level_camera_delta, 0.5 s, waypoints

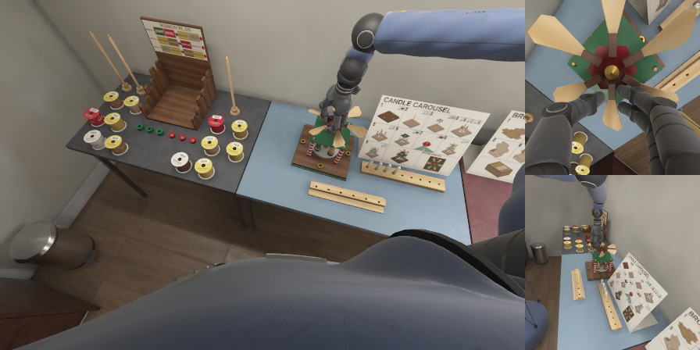R 265 692 622, -3 100 6, 42 7 -90, 19, tips 0 -24 177, 15 15 178, -15 20 177. Base. Camera 931, 0 88 48, 100 0 0

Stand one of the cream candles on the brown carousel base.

R501483498500502500501t500500499i500501500m500499499 B500500500
